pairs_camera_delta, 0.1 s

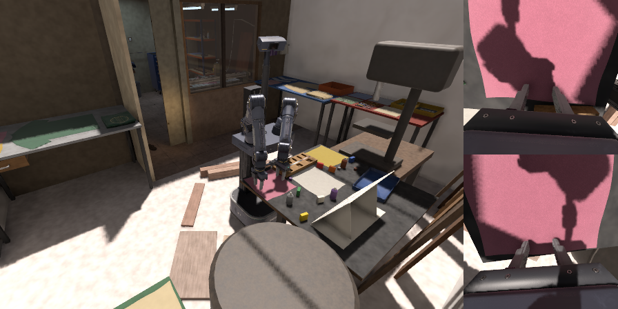R 170 199 1493, 0 86 51, 53 43 -73, 46. L 328 148 1578, 0 86 51, -53 -43 73, 46. Base. Camera 1759, 0 -86 -51

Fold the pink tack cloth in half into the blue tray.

R: position x=+0 y=+1 z=+0 | L: position x=+0 y=+1 z=+0 | base forward=+0 left=+0 turn_left=+0.0
